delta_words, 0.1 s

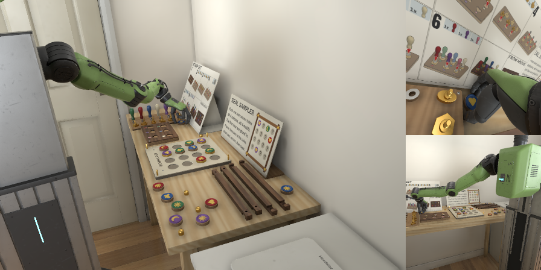R -152 546 1509, 2 100 3, 98 -2 -18, 46, tips 15 16 125, 23 77 126, 6 77 125, -10 40 66. Base. Camera 561, -3 39 92, 100 7 0

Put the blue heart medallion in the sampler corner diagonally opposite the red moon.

R down 2 near 1 tipaway 0 close 10t500505500i501494500m501495500r500500500 B500500500
